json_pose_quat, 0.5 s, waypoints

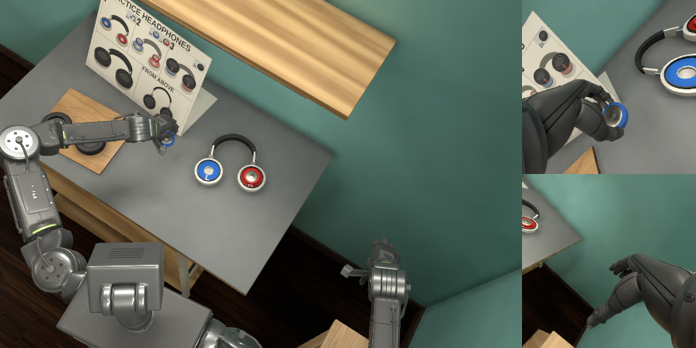R 401 -414 1188, 0 0 -100, 100 0 0, 81, tips 13 -10 103, 18 89 104, 3 90 105, -11 90 102, -24 88 86. L 576 239 952, 0 1 -100, -99 16 1, 42, tips 12 -11 104, 20 -66 105, 5 -66 105, -8 -35 47, -18 -35 43. Base. Camera -41 -186 2341, 42 8 -91, 41 -90 11
{"right": {"position": [0.401, -0.414, 1.188], "rotation": [0.001, -0.707, -0.707, 0.000], "gripper": 0.081, "thumb": [0.013, -0.010, 0.103], "index": [0.018, 0.089, 0.104], "middle": [0.003, 0.090, 0.105], "ring": [-0.011, 0.090, 0.102], "little": [-0.024, 0.088, 0.086]}, "left": {"position": [0.576, 0.239, 0.952], "rotation": [0.000, -0.647, 0.762, 0.004], "gripper": 0.042, "thumb": [0.012, -0.011, 0.104], "index": [0.020, -0.066, 0.105], "middle": [0.005, -0.066, 0.105], "ring": [-0.008, -0.035, 0.047], "little": [-0.018, -0.035, 0.043]}, "base": [0.000, 0.000, 0.000]}

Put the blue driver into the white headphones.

{"right": {"position": [0.402, -0.415, 1.188], "rotation": [0.002, -0.707, -0.707, 0.000]}, "left": {"position": [0.572, 0.099, 0.950], "rotation": [0.001, -0.519, 0.855, 0.003], "gripper": 0.027, "thumb": [0.014, -0.028, 0.101], "index": [0.019, -0.056, 0.103], "middle": [0.006, -0.058, 0.103], "ring": [-0.008, -0.036, 0.047]}}
